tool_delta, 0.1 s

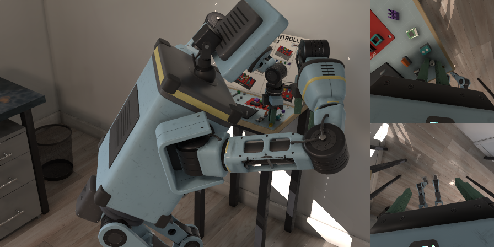R 351 655 1216, 0 100 0, 12 0 -99, 110. L 356 922 1706, 0 100 0, 12 0 -99, 17. Base. Camera 1757, 0 48 88, 100 0 0

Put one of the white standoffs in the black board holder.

R500500500 L500500499500500500489 B500500500
